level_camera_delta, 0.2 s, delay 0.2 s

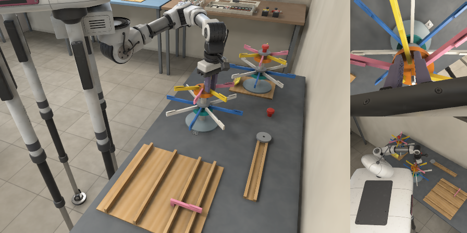R 136 544 891, 0 100 0, -80 0 -60, 20. Base. Camera 1538, 0 61 79, 100 1 0

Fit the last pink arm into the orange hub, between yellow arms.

R487470458500492500500 B500500500
